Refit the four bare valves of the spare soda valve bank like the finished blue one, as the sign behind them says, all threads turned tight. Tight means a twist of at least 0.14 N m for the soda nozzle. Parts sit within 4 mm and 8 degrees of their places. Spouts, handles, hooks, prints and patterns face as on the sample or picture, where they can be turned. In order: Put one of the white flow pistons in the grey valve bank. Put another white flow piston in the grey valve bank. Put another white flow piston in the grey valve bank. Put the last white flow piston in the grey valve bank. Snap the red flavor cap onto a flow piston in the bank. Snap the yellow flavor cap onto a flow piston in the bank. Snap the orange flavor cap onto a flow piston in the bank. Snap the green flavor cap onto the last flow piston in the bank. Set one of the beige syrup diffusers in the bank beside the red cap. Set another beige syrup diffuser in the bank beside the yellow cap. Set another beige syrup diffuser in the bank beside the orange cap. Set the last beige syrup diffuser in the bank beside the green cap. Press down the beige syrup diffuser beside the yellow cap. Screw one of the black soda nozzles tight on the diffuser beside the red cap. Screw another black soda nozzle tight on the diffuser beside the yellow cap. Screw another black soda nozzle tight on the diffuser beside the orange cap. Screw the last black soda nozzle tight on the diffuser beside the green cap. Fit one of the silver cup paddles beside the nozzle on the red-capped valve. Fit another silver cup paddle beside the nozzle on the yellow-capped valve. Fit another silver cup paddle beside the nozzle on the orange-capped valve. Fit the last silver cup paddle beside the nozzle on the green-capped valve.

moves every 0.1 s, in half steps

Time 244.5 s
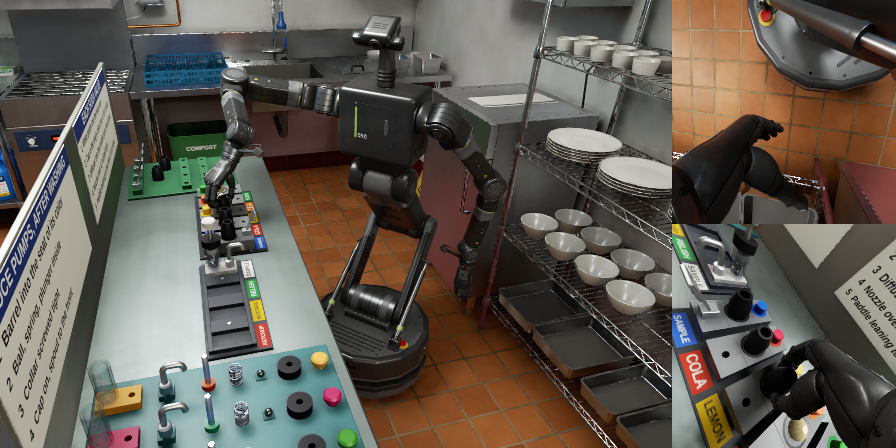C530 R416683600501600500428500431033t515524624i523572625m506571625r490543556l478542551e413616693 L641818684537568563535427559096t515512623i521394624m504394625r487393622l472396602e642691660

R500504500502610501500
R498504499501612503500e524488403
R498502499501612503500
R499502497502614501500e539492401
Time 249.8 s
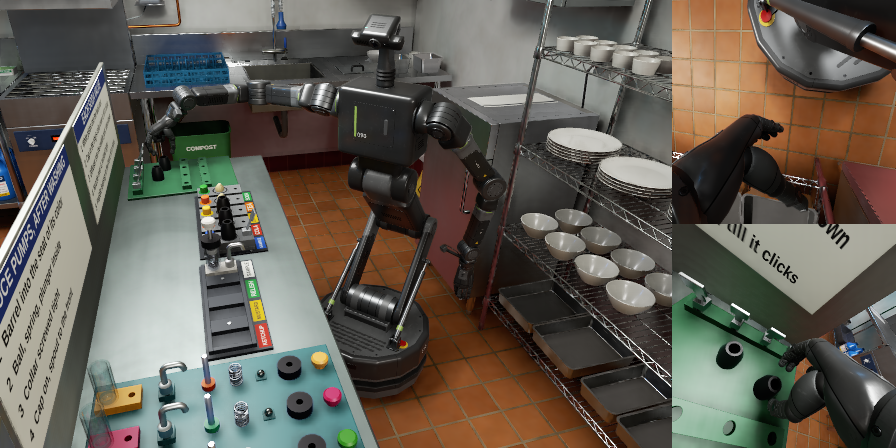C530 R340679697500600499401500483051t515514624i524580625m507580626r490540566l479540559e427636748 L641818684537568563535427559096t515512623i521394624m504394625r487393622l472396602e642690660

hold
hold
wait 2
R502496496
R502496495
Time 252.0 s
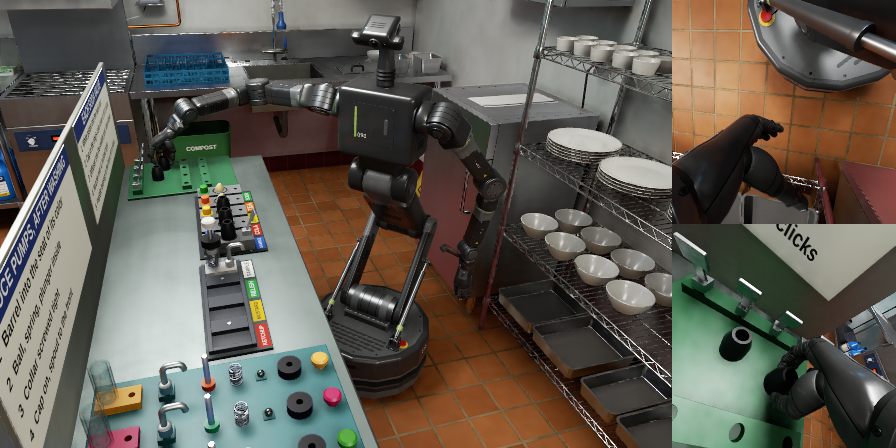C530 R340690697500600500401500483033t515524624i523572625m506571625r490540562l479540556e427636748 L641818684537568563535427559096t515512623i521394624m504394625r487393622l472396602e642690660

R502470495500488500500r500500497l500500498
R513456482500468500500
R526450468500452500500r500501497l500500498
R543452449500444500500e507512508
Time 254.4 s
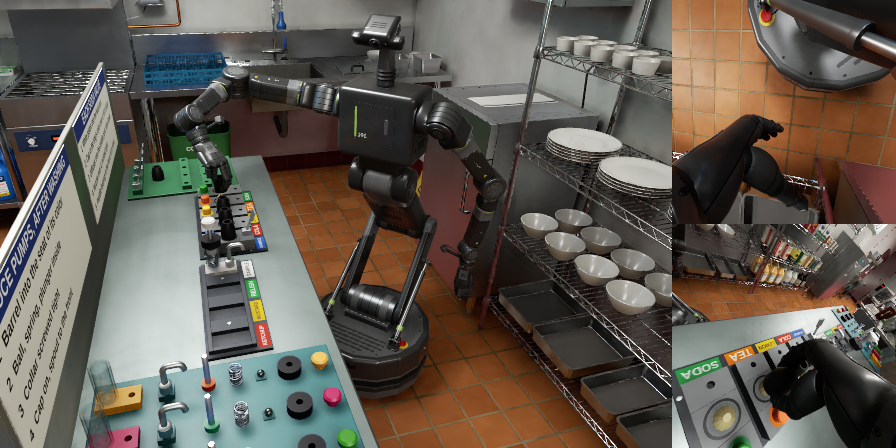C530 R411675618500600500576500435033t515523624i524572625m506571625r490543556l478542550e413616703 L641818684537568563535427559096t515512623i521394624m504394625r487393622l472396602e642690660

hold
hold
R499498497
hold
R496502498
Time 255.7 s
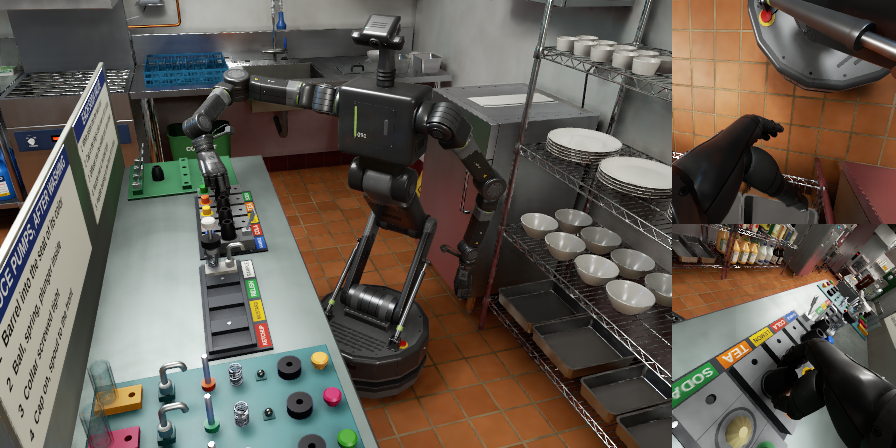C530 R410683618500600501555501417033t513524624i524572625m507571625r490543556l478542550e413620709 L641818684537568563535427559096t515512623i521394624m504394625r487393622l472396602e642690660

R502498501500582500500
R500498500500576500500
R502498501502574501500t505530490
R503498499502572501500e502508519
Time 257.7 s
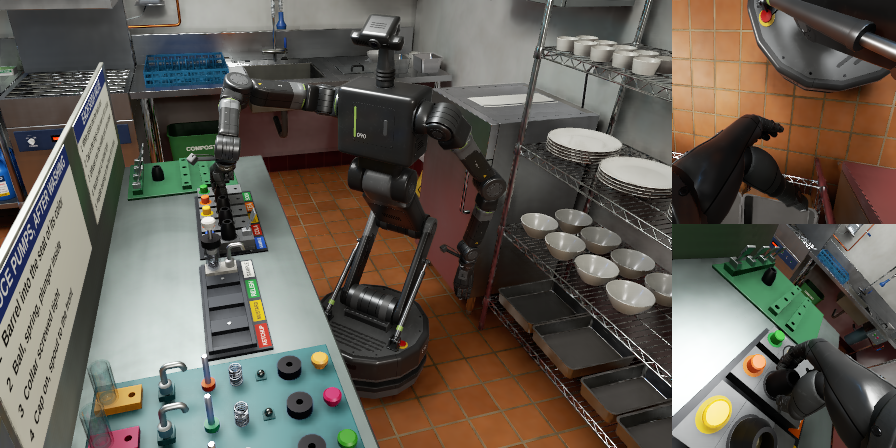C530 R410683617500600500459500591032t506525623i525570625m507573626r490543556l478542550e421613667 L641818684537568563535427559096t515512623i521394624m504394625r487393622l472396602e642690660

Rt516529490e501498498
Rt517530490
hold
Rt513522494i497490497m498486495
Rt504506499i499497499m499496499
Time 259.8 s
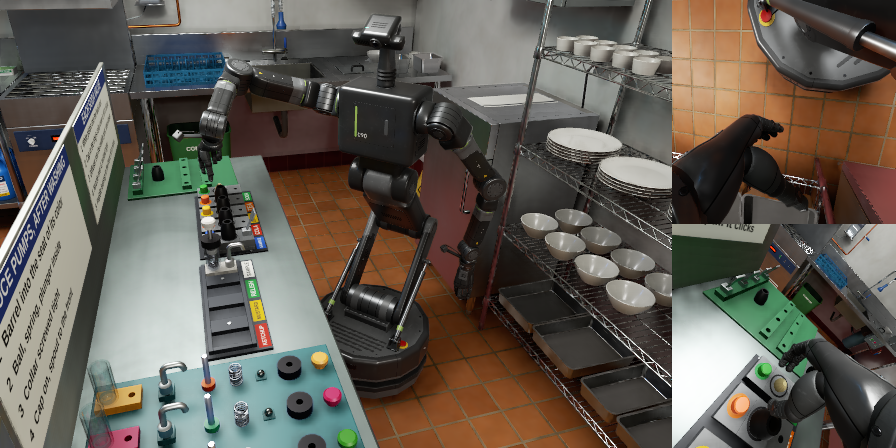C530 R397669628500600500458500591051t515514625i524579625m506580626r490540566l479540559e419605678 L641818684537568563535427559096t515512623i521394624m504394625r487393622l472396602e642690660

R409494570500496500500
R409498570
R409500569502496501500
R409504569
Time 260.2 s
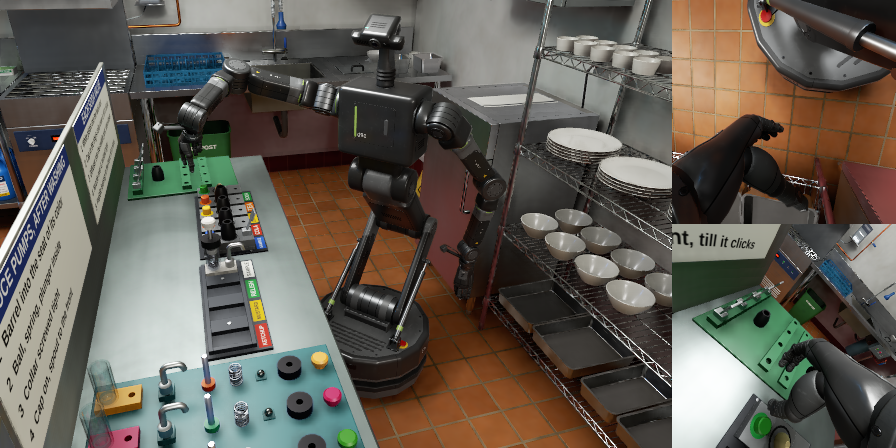C530 R378669643501600500455500589051t515514625i524579625m506580626r490540566l478539560e415607691 L641818684537568563535427559096t515512623i521394624m504394625r487393622l472396602e642690660

R409506569499496502500
R411508569
R412510568499496502500
R412514568
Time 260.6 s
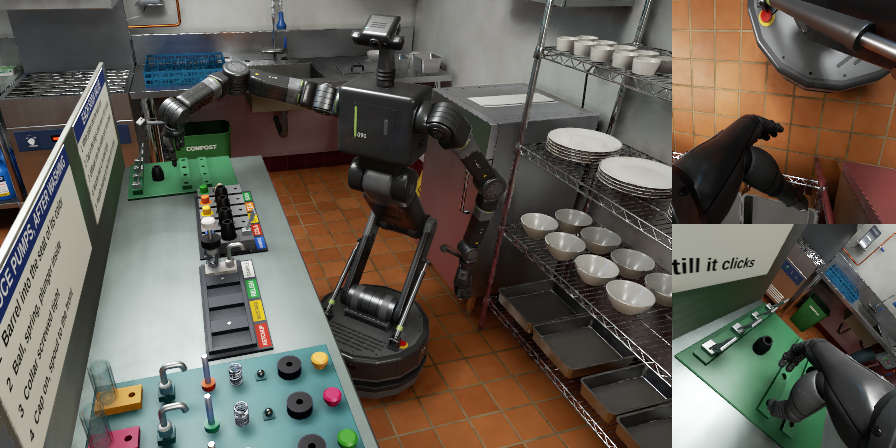C530 R359671659501600499453501588051t515514625i524579625m506580626r490540566l478539560e414611700 L641818684537568563535427559096t515512623i521394624m504394625r487393622l472396602e642690660

R413516566502496501500
R419520562
R428524553501496503500e493534506
R451528535e497532507
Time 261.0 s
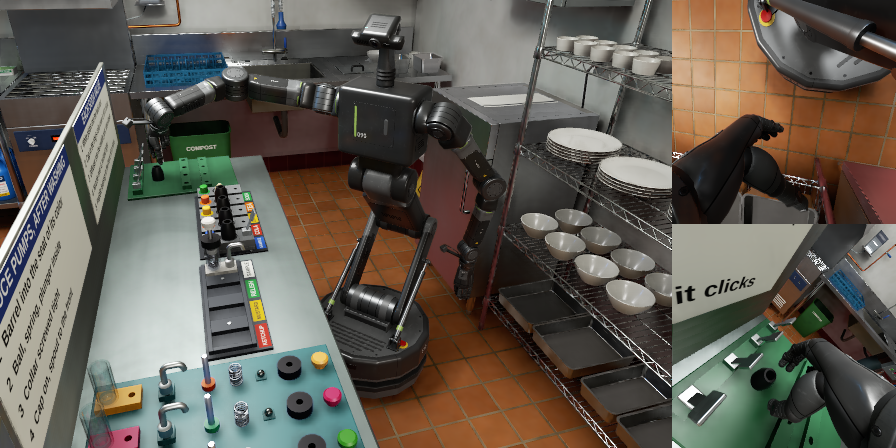C530 R343676672501600500451500587051t515514625i524579625m506580626r490540566l478539560e413617702 L641818684537568563535427559096t515512623i521394624m504394625r487393622l472396602e642690660

R474528519499498502500e495524502
R489516504
hold
hold
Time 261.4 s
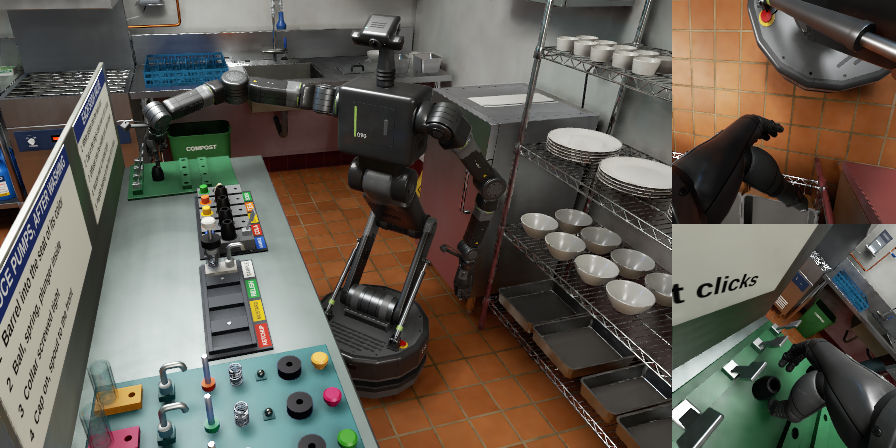C530 R341679673500600500450500587051t515514625i524579625m506580626r490540566l478539560e412620703 L641818684537568563535427559096t515512623i521394624m504394625r487393622l472396602e642690660

R502504496
R499526497
R499550497
R499554497
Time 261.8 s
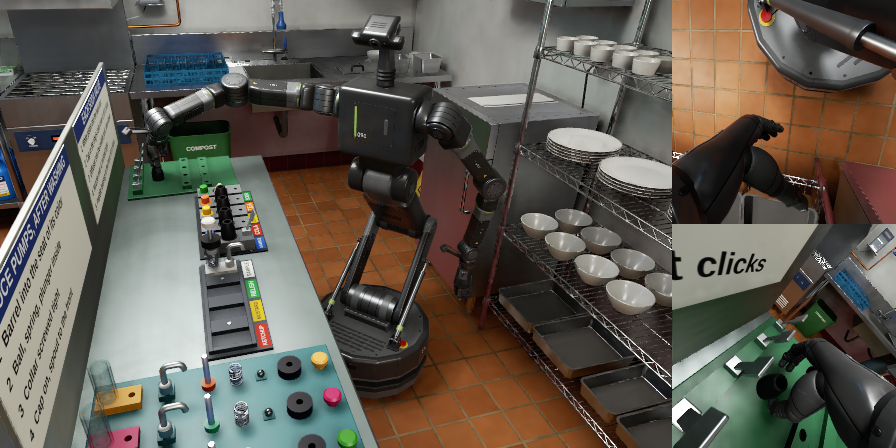C530 R340686674500600500450500587051t515514625i524579625m506580626r490540566l478539560e412622702 L641818684537568563535427559096t515512623i521394624m504394625r487393622l472396602e642690660

R500544496t500503500i500497500m500497500
R500524496t500509500i500492500m500491500
Rt500512500i500488500m500488500
Rt500505500i500495500m500495500
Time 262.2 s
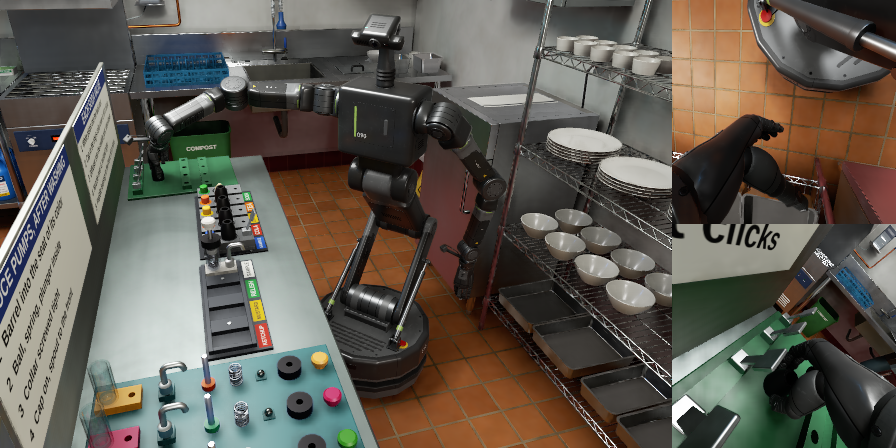C530 R340691673500600500450500587037t515520625i524572625m506572626r490540566l478539560e412625701 L641818684537568563535427559096t515512623i521394624m504394625r487393622l472396602e642690660

Rt501508498i499498499m500497498r500500499l500500499
Rt502519495i499494498m500493496r500500497l501500497
Rt503529491i499488497m499487495
Ri499486497r500500497l501501497
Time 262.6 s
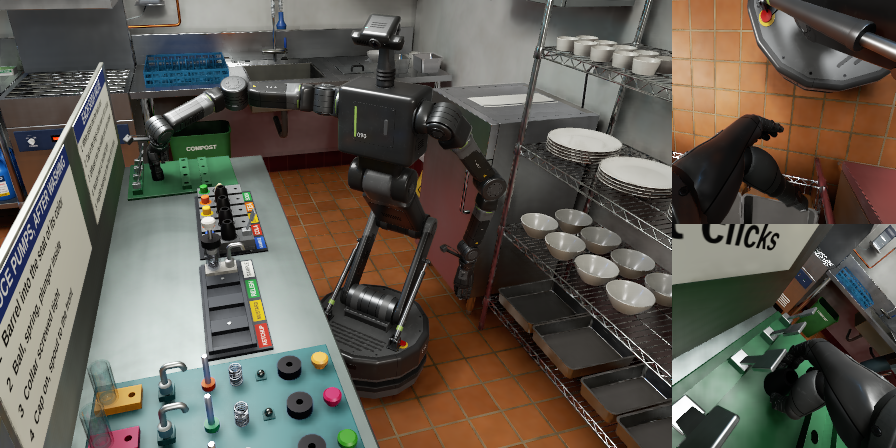C530 R340691673500600500450500587033t515523624i524572625m506572625r490540563l479539557e412625701 L641818684537568563535427559096t515512623i521394624m504394625r487393622l472396602e642690660

R501496498t502528491i498484496m499484495r500500497l501501497
R501484498t502529491r500500497
R502468496500496500500t502530490i498484496r500500497l500500498
R505454494500482500500r500500497l500500498
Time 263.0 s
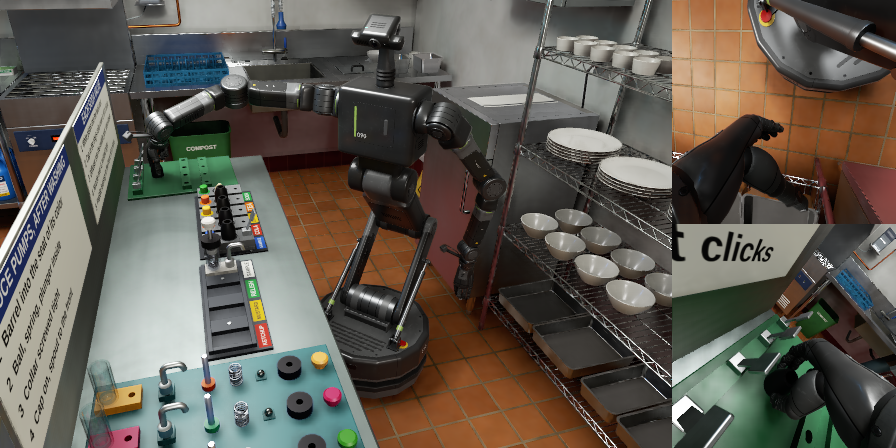C530 R340687673500600500448500586033t515523624i524571625m505571625r490540560l479540554e412623702 L641818684537568563535427559096t515512623i521394624m504394625r487393622l472396602e642690660

R510448492500464500500t503531489i498484496l500500498
R524452487500444500500r500501498l500501498
R536460479501432498500e514492585
R543470473500428500500e515504582
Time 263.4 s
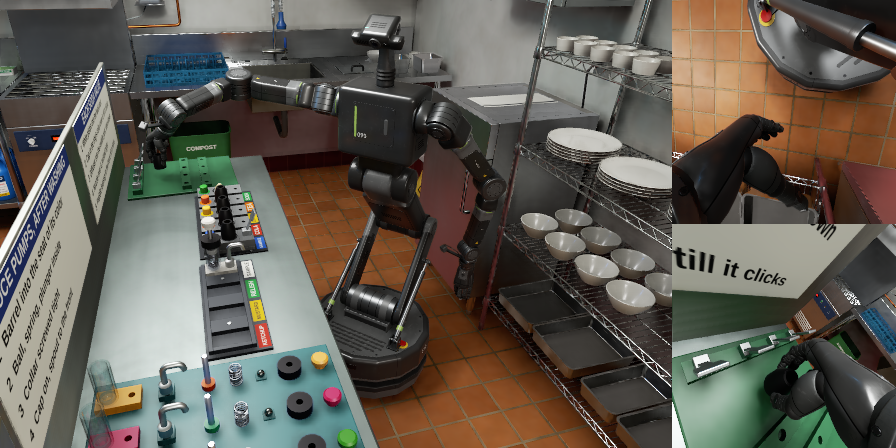C530 R346677670500600500418500558033t515524624i523572625m505571625r491541557l479541552e414621716 L641818684537568563535427559096t515512623i521394624m504394625r487393622l472396602e642690660

R547476469500426500500t502530490r499501499l500501499e518514576
R547482469500426500500
R549484470499428497500
R549486470499428497500r500502499
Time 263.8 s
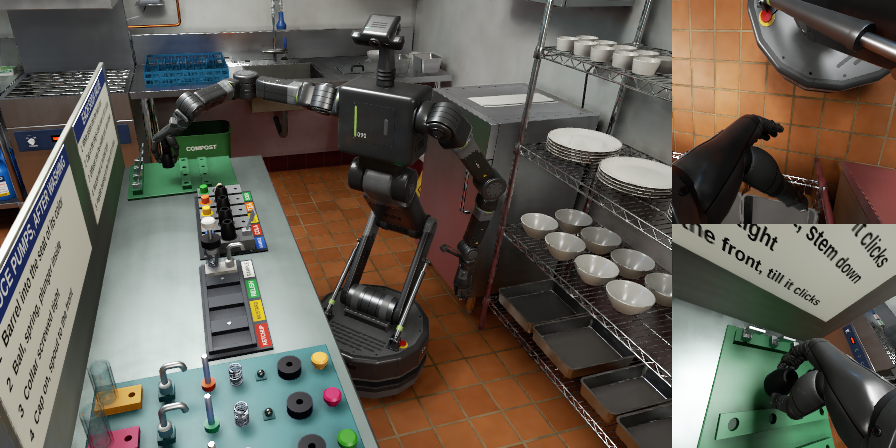C530 R356674665500600500400500508033t515523624i523572625m505571625r490541557l478542551e418624731 L641818684537568563535427559096t515512623i521394624m504394625r487393622l472396602e642690660

R550488468498428499500
R550490468500426500500
R549490470500426500500
R549492470498428499500
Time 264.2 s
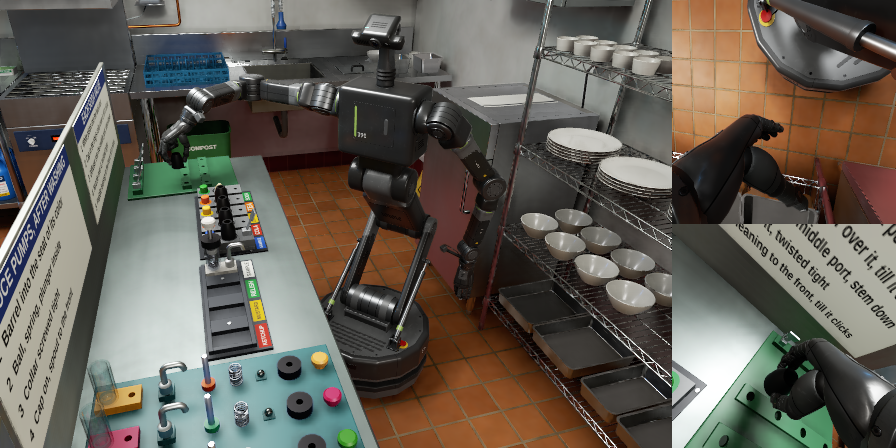C530 R366672658500600500410500456033t515523624i523572625m505571625r490543556l478542551e421629739 L641818684537568563535427559096t515512623i521394624m504394625r487393622l472396602e642690660

R551494470498428499500
R552494469501426498500
R552494469501426498500
R550494468498426499500
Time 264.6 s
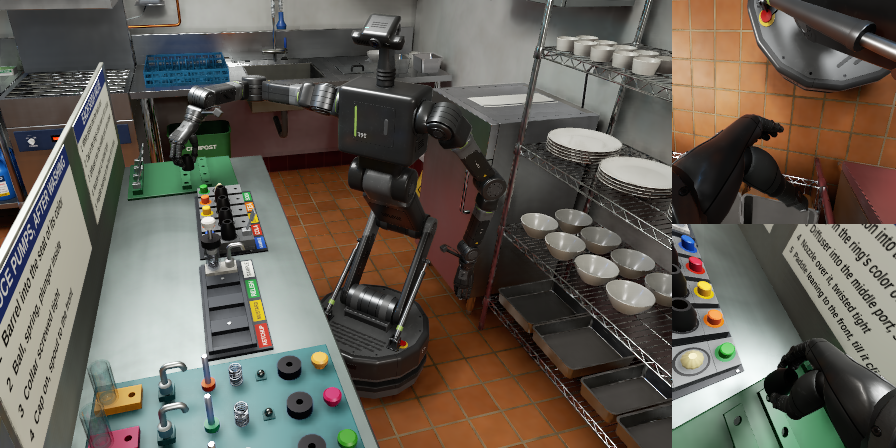C530 R377671653500600500444500417033t515523624i523572625m505571625r490543556l478542551e423631742 L641818684537568563535427559096t515512623i521394624m504394625r487393622l472396602e642690660

R550496468498426499500
R550498468500426500500
R550498468500426500500
R549498470500426500500
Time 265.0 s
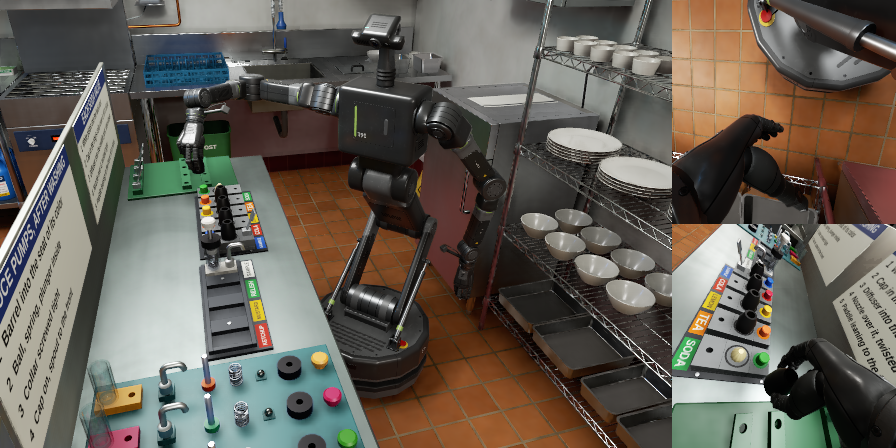C530 R388670646500600500495500400033t515523624i523572625m505571625r490543556l478542551e421629739 L641818684537568563535427559096t515512623i521394624m504394625r487393622l472396602e642690660

R551500470500426500500
R552502469498428499500e483474459 Le500500500
R552502469498426499500
R549500470500428500500
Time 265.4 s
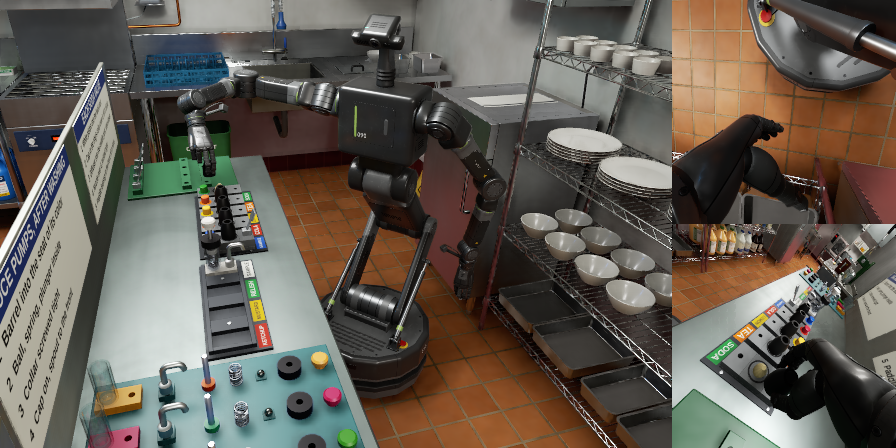C530 R398671641500600500546500411033t515523624i523572625m505571625r490543556l478542551e418624731 L641818684537568563535427559096t515512623i521394624m504394625r487393622l472396602e642690660

R548510471501428498500
R538518475500442500500
R525524483500458500500
R512518492500478500500
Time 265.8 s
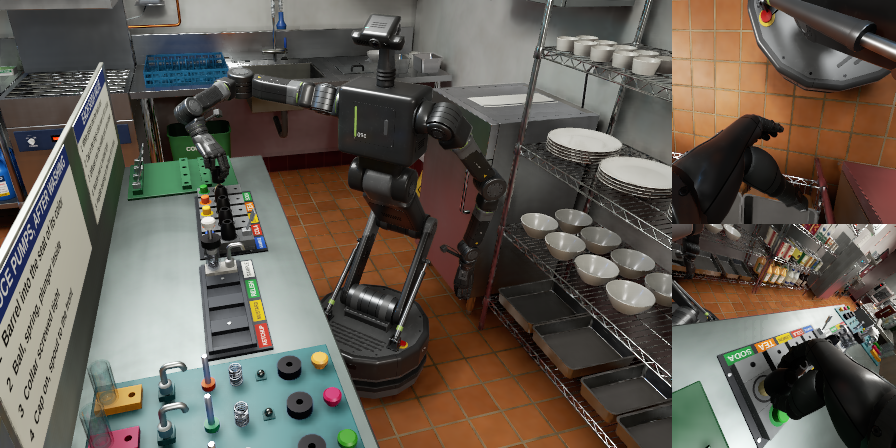C530 R405675636500600500576500435033t515523624i523572625m505571625r490543556l478542551e414620720 L641818684537568563535427559096t515512623i521394624m504394625r487393622l472396602e642690660

hold
hold
hold
R499504497t501530490i498483496
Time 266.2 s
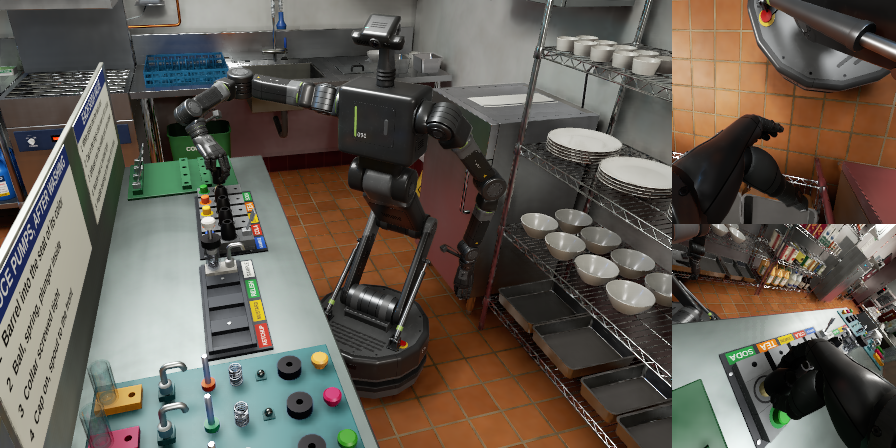C530 R405675637500600500576500435033t515523624i523572625m505571625r490543556l478542551e414620719 L641818684537568563535427559096t515512623i521394624m504394625r487393622l472396602e642690660

R498512499
R497522501
R500530500
R501530498
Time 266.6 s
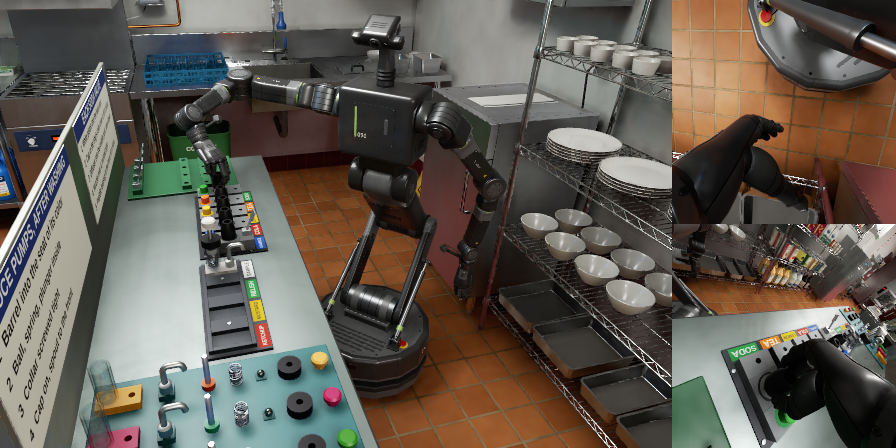C530 R405681637500600500576500435033t513523624i523571625m505571625r490543556l478542551e414622719 L641818684537568563535427559096t515512623i521394624m504394625r487393622l472396602e642690660

R501526498500506500500
R501514498500544500500
R501506498502584501500
R501506498502596501500
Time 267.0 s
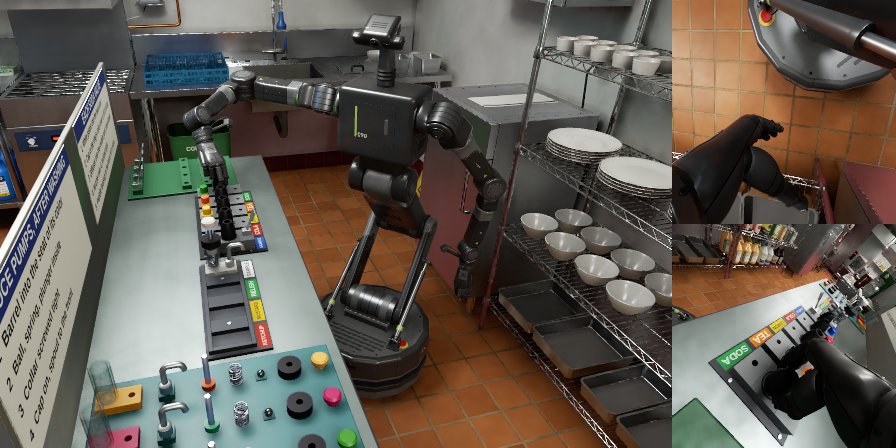C530 R405683637500600500546500411032t512524624i523571625m505571625r490543556l478542551e416624726 L641818684537568563535427559096t515512623i521394624m504394625r487393622l472396602e642690660

R501506498500592500500
R499506497500588500500t505530490m501485495
R499506497502582501500
R501506498502580501500
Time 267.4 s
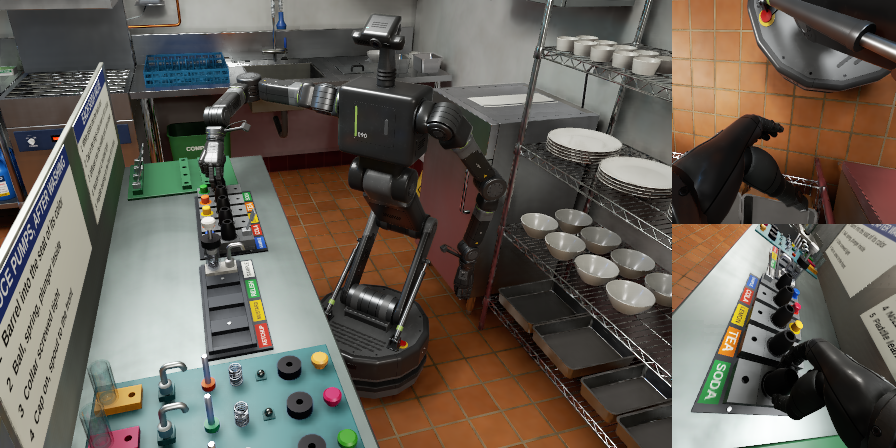C530 R405683637500600500487500401033t513523624i524571625m506571625r490543556l478542551e420628736 L641818684537568563535427559096t515512623i521394624m504394625r487393622l472396602e642690660

R501506498502580501500
R501504498502582501500
R501504498502586501500
R501504498502594501500
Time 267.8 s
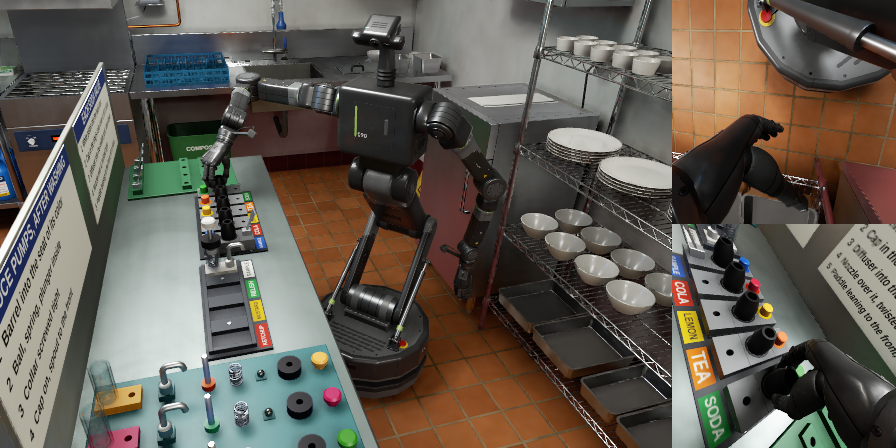C530 R405683637500600499434500425033t513523624i524571625m507571625r490543556l478542551e419628735 L641818684537568563535427559096t515512623i521394624m504394625r487393622l472396602e642690660

R501504498502602501500
R500504496502608501500t506530490i498483495e473466411
R500502496502610501500
R499502497503612499500
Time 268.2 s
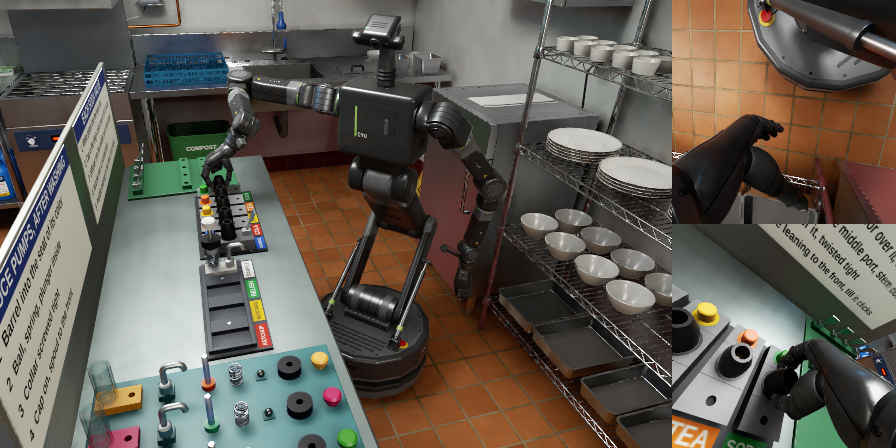C530 R405683637500600499400500491033t513523624i524571625m507571625r490543556l478542551e414622718 L641818684537568563535427559096t515512623i521394624m504394625r487393622l472396602e642690660

R500502496503612499500e491468386
R500500496504612502500
R499500497504612502500
R499500497502612501500e507490422
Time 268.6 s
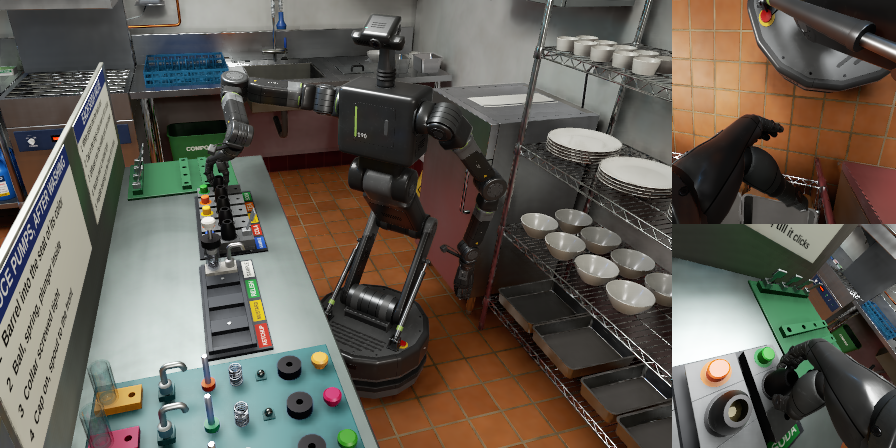C530 R405683636500600500425500566032t511523624i524570625m507571625r490543556l478542551e413618696 L641818684537568563535427559096t515512623i521394624m504394625r487393622l472396602e642690660

R499500497502608501500t509531490e511478432
R501498498502576501500
Rt516531490m498483494
R504498500501510498500t520531490i496486496m497481494
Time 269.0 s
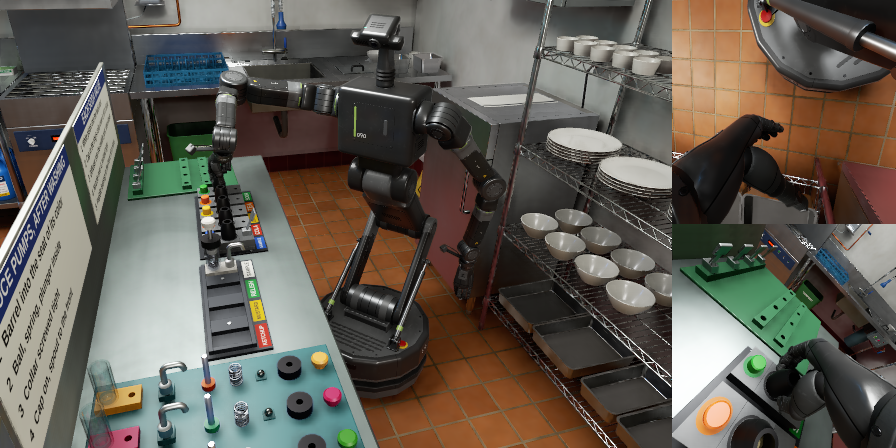C530 R404683636499600500459500591031t505524623i525568625m509573625r490543556l478542551e414616687 L641818684537568563535427559096t515512623i521394624m504394625r487393622l472396602e642690660

Rt521531490
hold
Rt516527492i497489497m498484495
Rt506511498i499495499m499493498
Rt499500500i500501500m501500500
Rt498499500m500501500
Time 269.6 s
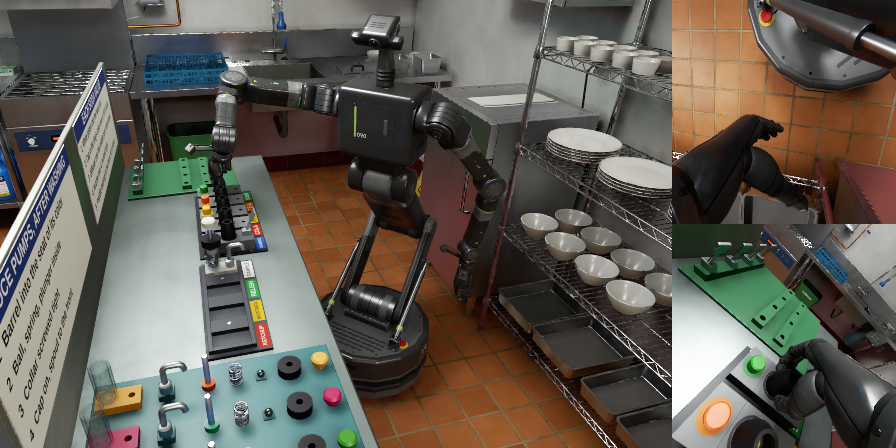C530 R404683636500600500459500591033t508523624i526569625m509574626r490543556l478542551e414616687 L641818684537568563535427559096t515512623i521394624m504394625r487393622l472396602e642690660

Rt499498500i499501500m500501500
Rt499498500i499501500m499502500
Rt500496500i499503500m500504500
Rt503494500i499506500m499504500r500499502l500499501
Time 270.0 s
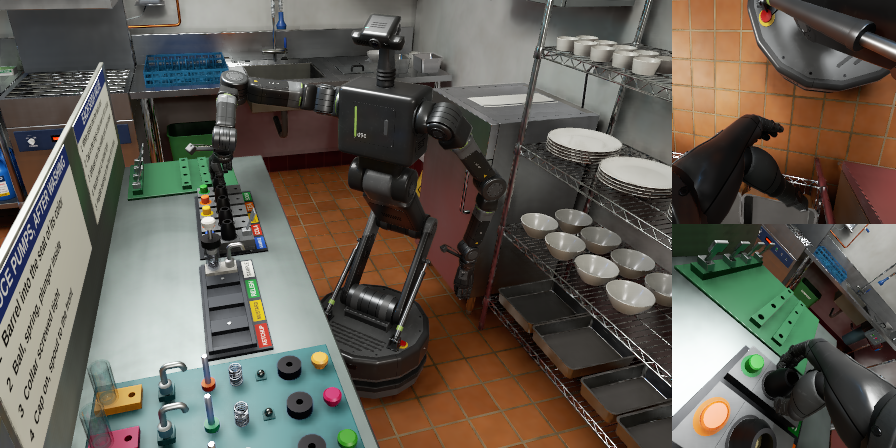C530 R405683636500600500460500592040t507520624i525572625m508577626r490543556l478542551e414616687 L641818684537568563535427559096t515512623i521394624m504394625r487393622l472396602e642690660

Rt506496501i498506500m499501500r500498506l501498505
Rt506499500m498498499r500499504l500498504
R499498497i499500500r500497504l500499503
R499486497t502501500i500499500r500498504l501499503
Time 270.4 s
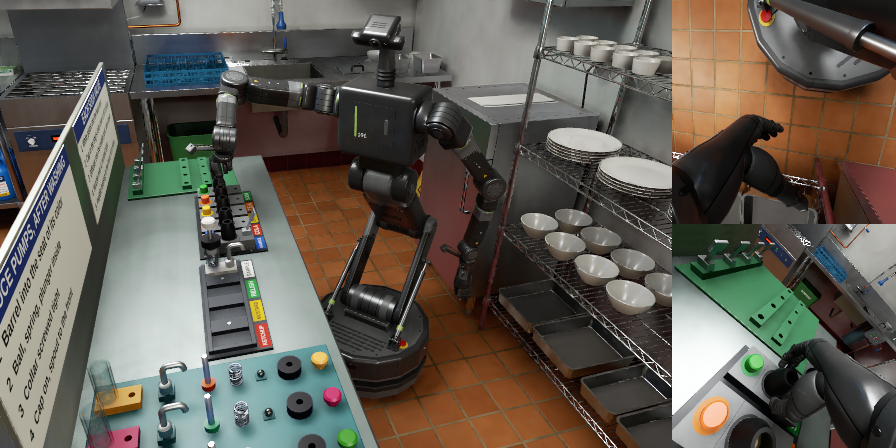C530 R405683636500600500460500592045t514517624i523577625m506577625r490540562l478539555e414616687 L641818684537568563535427559096t515512623i521394624m504394625r487393622l472396602e642690660

R498468499500498500500t502502500m500499500r500500505l501500505e504474506
R495448502500484500500t501505500i500495500m500496500e503466517
R489434506500468500500m500496500e502466534
R472434518498450499500t500504500i500495500m500496500e498478556
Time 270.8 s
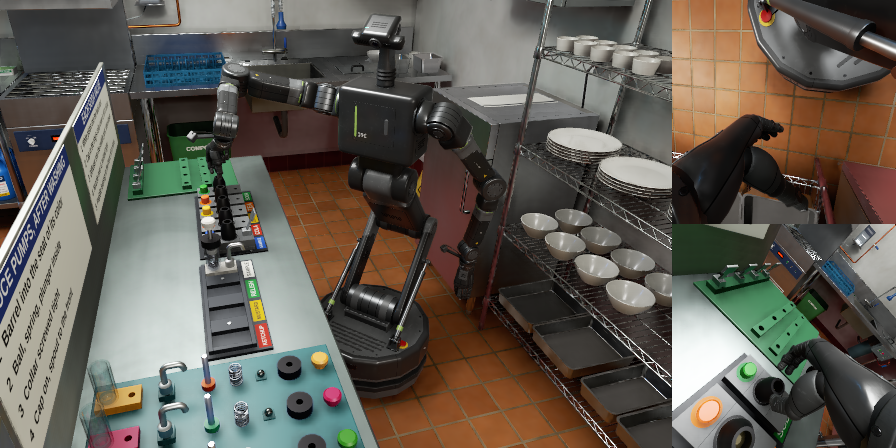C530 R403672637500600500446500584037t515521624i523573625m506573625r490541566l479539560e415610690 L641818684537568563535427559096t515512623i521394624m504394625r487393622l472396602e642690660

R451438530500436500500t500503500i500496500m500496500e498486582
R438448540500430500500t500503500i500497500m500496500e498500600
R432456544500428500500t500505499i500497499r500500499l500500499e501516608
R429464545501428498500t500499500i500499500m500500501r500499500l500499500e506532613
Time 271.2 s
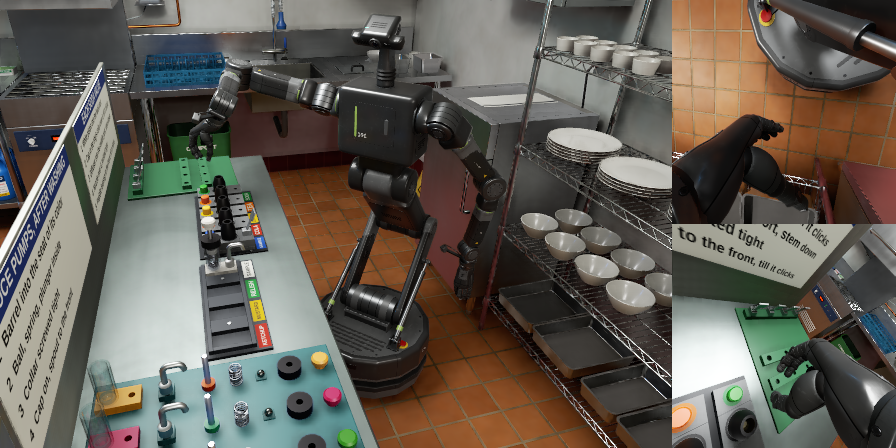C530 R390661646500600500412500548028t515525624i523568625m506569625r490541566l479539559e414610710 L641818684537568563535427559096t515512623i521394624m504394625r487393622l472396602e642690660

R426468546500428500500t500503500i500498500m500498500e512544609
R426476546500428500500t501513497i499494499m500493498r500500498l500500498e517556602
R426480546500426500500t500501500i500501500m500499499r500501500l500501500e522560591
R433490542499428502500t500496501m500503501r500500501
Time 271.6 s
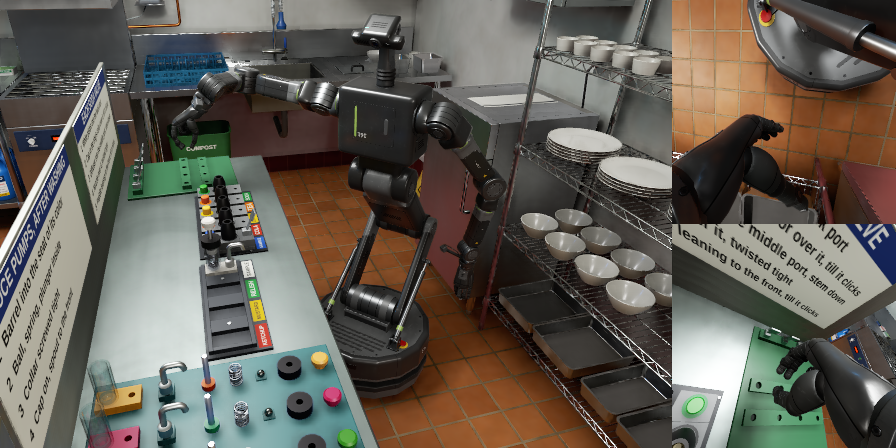C530 R375656656501600500400501497021t515530623i523567625m506566624r490540565l478539559e418620730 L641818684537568563535427559096t515512623i521394624m504394625r487393622l472396602e642690660

R445500534499430502500m500504501r500500501
R467504520499450502500
R487500505
hold
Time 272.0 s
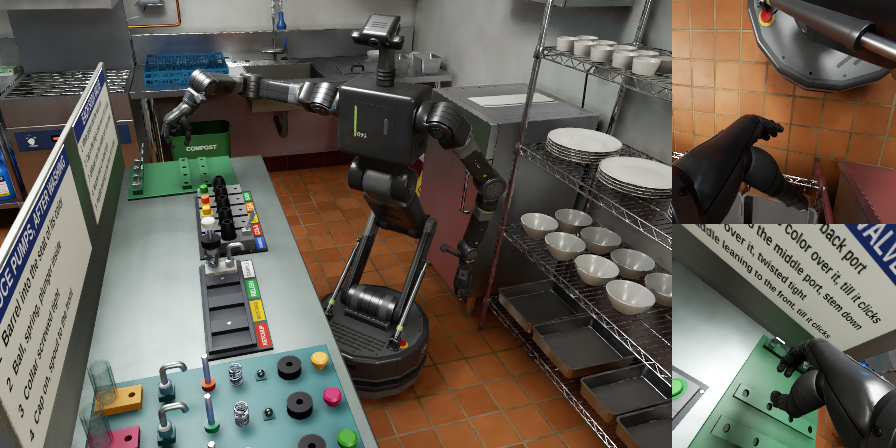C530 R369657661500600499405500469029t515525624i523569625m506569625r490540566l478540560e421628739 L641818684537568563535427559096t515512623i521394624m504394625r487393622l472396602e642690660

R502498495502500501500
hold
R501500498
B497496504
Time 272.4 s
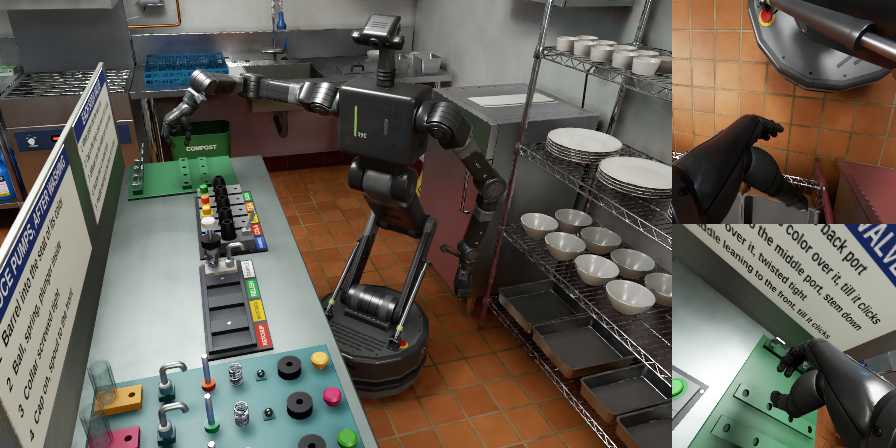C530 R369657660500600500405500469029t515525624i523569625m506569625r490540566l478540560e421628739 L641818684537568563535427559096t515512623i521394624m504394625r487393622l472396602e642690660

B490488512
B481478523
B474469533
B468461541
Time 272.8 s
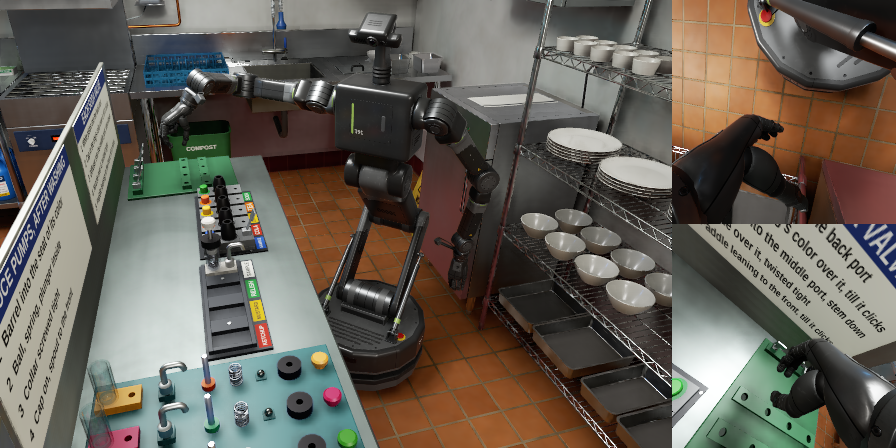C530 R367656659500600500407500462029t515525624i523569625m506569625r490540566l478540560e414628741 L636818704532568566530427561096t515512623i521394624m504394625r487393622l472396602e639690676

B463455547
B460451550
B460450551
B460450551
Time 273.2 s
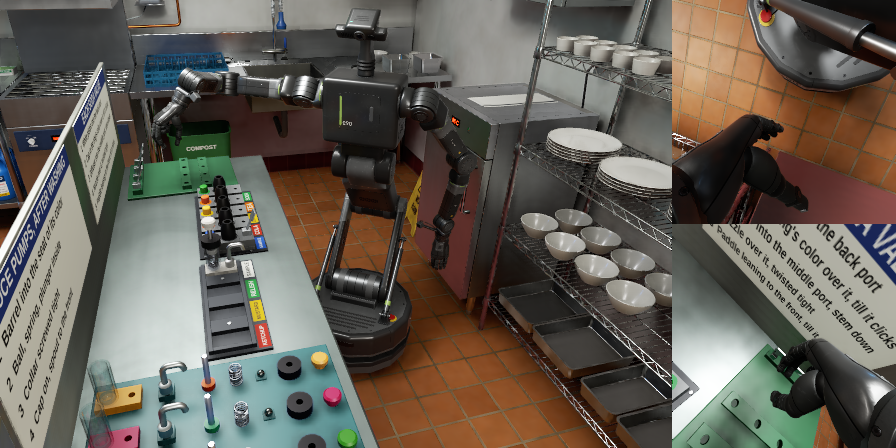C530 R360657659500600500414500449029t515525624i523569625m506569625r490540566l478540560e396628746 L621818742522568570521427565096t515512623i521394624m504394625r487393622l472396602e628690714

B462453549
B466458544
B472465537
B478473528
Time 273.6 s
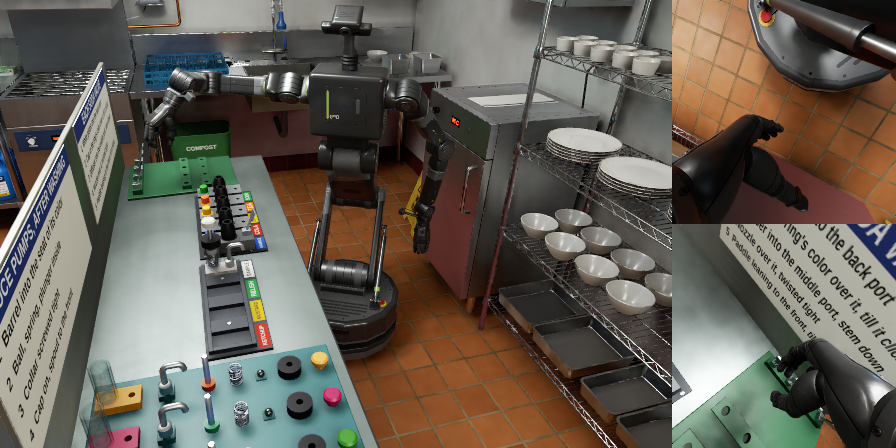C530 R355657656500600500421500439029t515525624i523569625m506569625r490540566l478540560e380627747 L604818772514568572512427567096t515512623i521394624m504394625r487393622l472396602e614690746

B485483519
B494493508
hold
hold
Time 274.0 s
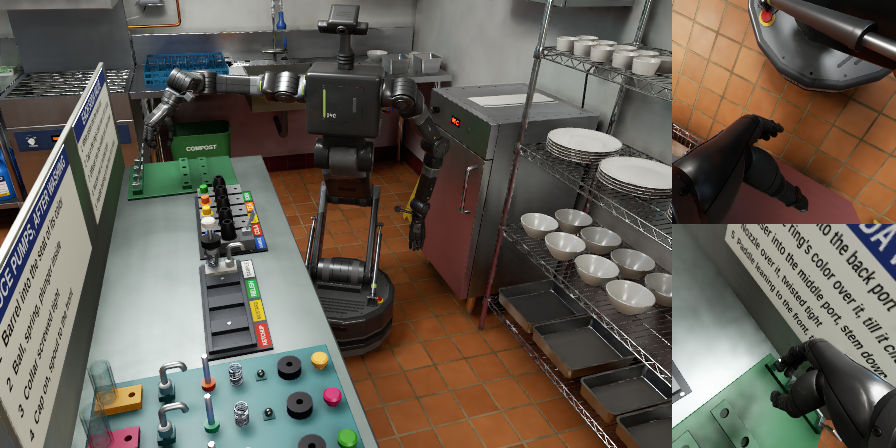C530 R356657655500600500422500437029t515525624i523569625m506569625r490540566l478540560e375627747 L601818776512568572511427567096t515512623i521394624m504394625r487393622l472396602e610691754

hold
hold
hold
hold
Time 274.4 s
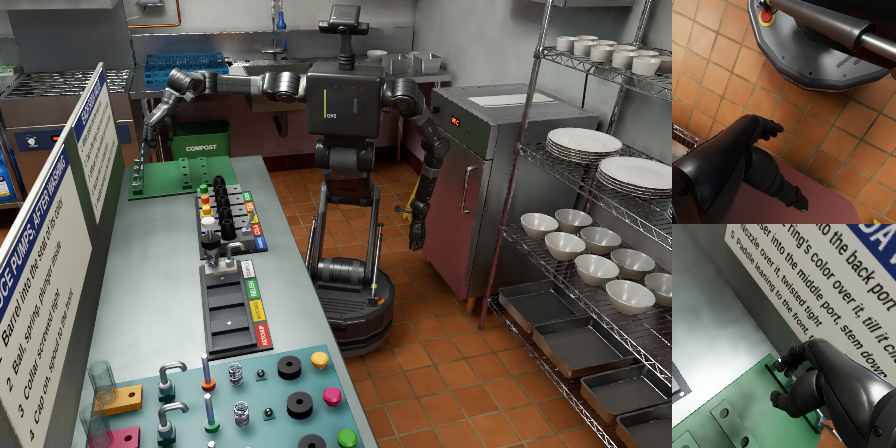C530 R355657656500600500422500437029t515525624i523569625m506569625r490540566l478540560e375628747 L600818777512568572511427567096t515512623i521394624m504394625r487393622l472396602e610690754

hold
hold
hold
hold
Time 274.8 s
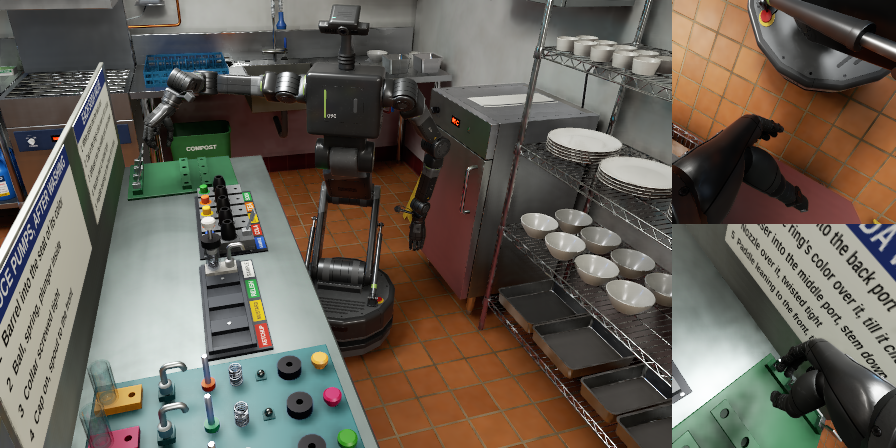C530 R355657655500600500422500437029t515525624i523569625m506569625r490540566l478540560e375628747 L600818776512568572511427567096t515512623i521394624m504394625r487393622l472396602e610690754

R492494494500484500500
R481492489502464501500
R468500483501450503500
R458510476501442503500
